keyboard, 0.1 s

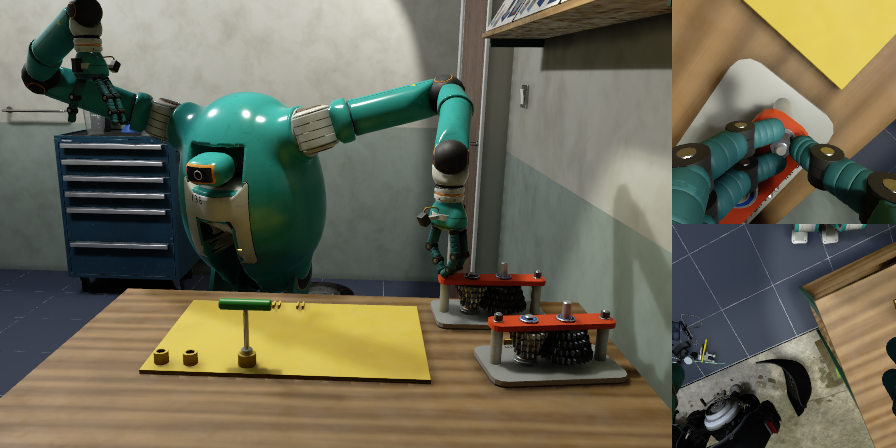R -562 106 1424, 0 100 0, 90 0 -44, 126, tips 0 -75 146, 12 74 147, -12 74 147. L 233 398 1206, 0 100 0, -56 0 83, 2, tips 0 12 144, 12 -8 146, -12 -6 146. Base. Camera 507, 0 24 97, 100 -1 0

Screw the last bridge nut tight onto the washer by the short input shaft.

L> e7 x2 thumb 0 2 0 index 0 -3 1
